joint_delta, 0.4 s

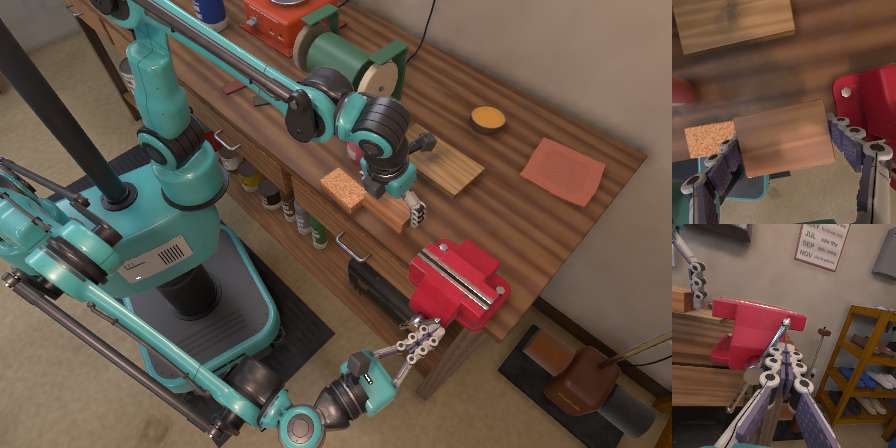R joints -26 72 114 90 67 90, 679 402 73, -5 100 -1, 100 5 0, 0. L joints 31 13 110 -14 85 -107, 439 495 90, -6 25 -97, 97 22 0, 99. Torso joints 25. Camera 779 168 730, -47 27 -84, 52 85 -2

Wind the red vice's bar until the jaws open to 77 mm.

R487429680504488502500 L440554368494514559491
